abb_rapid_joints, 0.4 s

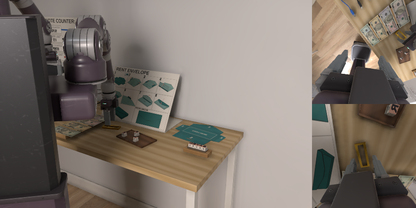R joints 7 76 22 47 0 34 108, 549 -252 42, 0 0 -100, -91 42 0, 50. L joints -23 43 3 89 0 44 23, 488 10 290, 0 0 -100, 0 -100 0, 94. Torso joints 824. Base. Camera -897 -263 614, 94 -15 -32, -16 -99 -1
T_ROB_R: MoveAbsJ [7.3,75.9,22.3,47.0,-0.3,34.4,108.0], vmax, fine, tool0;
T_ROB_R: g_MoveTo 50.0;
T_ROB_L: MoveAbsJ [-22.8,43.4,3.4,89.4,-0.1,43.9,22.8], vmax, fine, tool0;
T_ROB_L: g_MoveTo 94.0;
Set_torso [824.1];
Set_base [0.0,0.0,0.0];

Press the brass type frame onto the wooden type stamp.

T_ROB_R: MoveAbsJ [7.5,81.0,20.4,43.3,-0.3,35.1,107.2], vmax, fine, tool0;
